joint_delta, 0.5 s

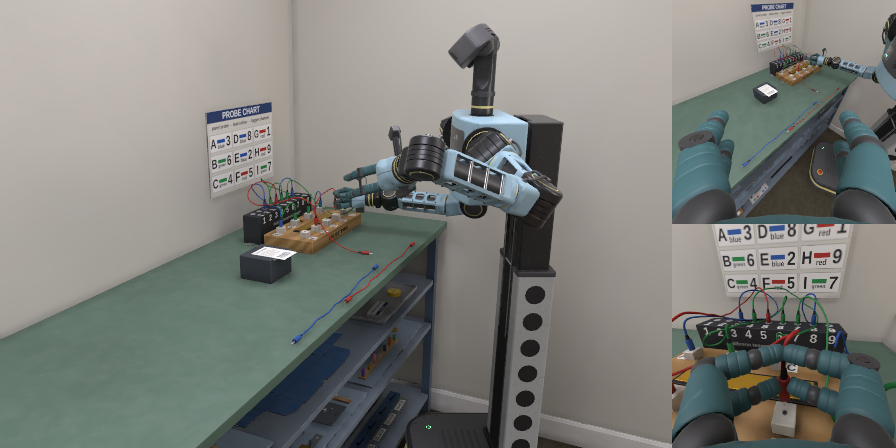R joints -24 11 27 109 76 -7 34, 477 -479 126, 96 -26 -5, -26 -96 0, 0, tips 19 -6 108, 19 6 108, -19 10 107, -19 -10 108. L joints 139 106 -111 82 -37 103 -160, 361 462 392, 31 -86 -40, -94 -34 0, 112, tips 19 66 131, 19 -66 131, -19 -66 131, -19 66 131. Torso joints 772. Base. Camera 443 1759 685, 1 -96 -28, -100 -1 0

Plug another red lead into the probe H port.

R448631415472605639499500t500510491i500486488m500485488r500515488 L500500500499500500500500t500500500 B500500500
